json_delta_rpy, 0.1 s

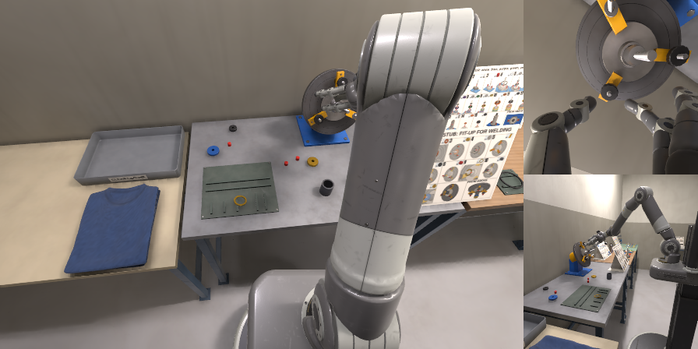R 776 -154 1193, 90 10 -42, -30 85 -43, 48, tips 0 -37 176, 30 108 169, 0 35 178, -30 107 169. Base. Head 0 54. Camera 14 157 1694, 59 0 -81, 0 -100 0

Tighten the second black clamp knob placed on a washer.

{"arm": {"position": {"x": -4.3, "y": -0.6, "z": 2.2}, "rotation": {"roll": -9.7, "pitch": -0.7, "yaw": 4.5}, "grip": 0.33, "thumb": {"thumb_x": 0.0, "thumb_y": -0.9, "thumb_z": 0.0}, "index": {"index_x": 0.0, "index_y": 4.3, "index_z": -3.4}, "ring": {"ring_x": 0.0, "ring_y": 1.9, "ring_z": -1.6}}}
